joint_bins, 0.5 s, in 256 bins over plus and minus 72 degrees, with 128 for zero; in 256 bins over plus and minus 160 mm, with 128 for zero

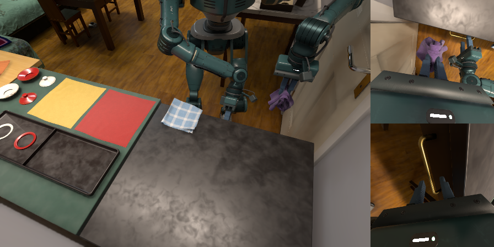R joints 76 2 -112 80 -137 78 24, 517 5 700, 56 -20 -81, 76 -27 59, 37. L joints 104 31 -105 78 103 -86 24, 546 179 913, 0 0 -100, -35 -94 0, 11. Torso joints 304. Base. Camera 1061 -118 1414, -60 -6 -79, -3 100 -5

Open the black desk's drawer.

124 127 126 118 126 121 125 85 128 128 128 128 128 128 128 14 128 128 128 128
